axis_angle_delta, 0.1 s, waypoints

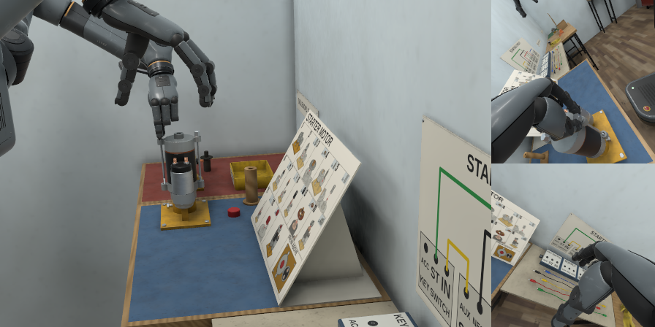R 502 -220 1285, 0 0 -100, 100 0 0, 96, tips 17 -13 122, 29 106 123, 6 107 125, -18 107 121. L 359 419 1066, 2 -4 -100, -29 96 -4, 0, tips 17 -36 123, 24 -58 125, 6 -45 64, -14 -43 56. Base. Camera 675 -1080 1461, -7 95 -31, 100 6 -5

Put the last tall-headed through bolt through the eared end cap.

right position: 0.0 0.0 0.0
left position: 0.0 0.0 -0.5; rotation: -0.86 0.46 -0.23 0.6; thumb: 0.5 -1.8 -0.7; index: -0.2 1.9 -0.8; middle: 0.0 0.0 0.0; ring: 0.0 0.0 0.0
base: 0.0 0.0 0.0
